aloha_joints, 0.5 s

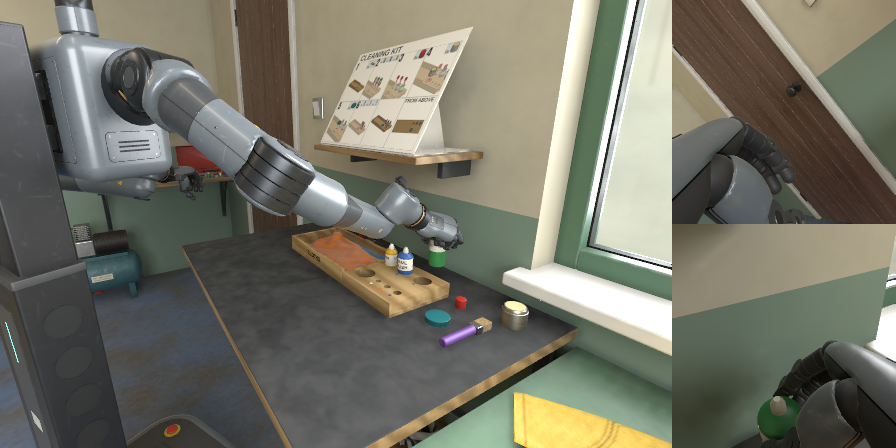R joints -8 64 -16 88 6 -29 127, 570 -559 102, 62 26 -74, 39 -92 0, 35, tips 17 20 124, 26 71 125, 6 72 125, -13 42 57. L joints -20 56 -36 135 -42 -68 91, 432 261 164, 47 18 -86, -81 -30 -50, 25, tips 17 -26 123, 25 -67 124, 6 -67 124, -14 -67 121. Torso joints 728. Camera -308 -841 417, 79 54 -29, 56 -83 -1
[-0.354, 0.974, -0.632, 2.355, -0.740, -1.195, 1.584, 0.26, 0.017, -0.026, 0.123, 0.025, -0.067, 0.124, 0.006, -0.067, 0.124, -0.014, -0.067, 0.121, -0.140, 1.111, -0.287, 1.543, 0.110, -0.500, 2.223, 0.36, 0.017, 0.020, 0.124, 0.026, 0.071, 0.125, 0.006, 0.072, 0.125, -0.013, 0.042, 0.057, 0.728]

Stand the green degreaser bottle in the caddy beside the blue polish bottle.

[-0.356, 0.975, -0.631, 2.355, -0.740, -1.194, 1.585, 0.26, 0.017, -0.026, 0.124, 0.026, -0.068, 0.125, 0.006, -0.068, 0.124, -0.014, -0.068, 0.121, -0.378, 1.167, -0.125, 1.647, 0.115, -0.434, 2.241, 0.21, 0.019, 0.041, 0.119, 0.025, 0.060, 0.123, 0.006, 0.061, 0.122, -0.013, 0.042, 0.058, 0.728]
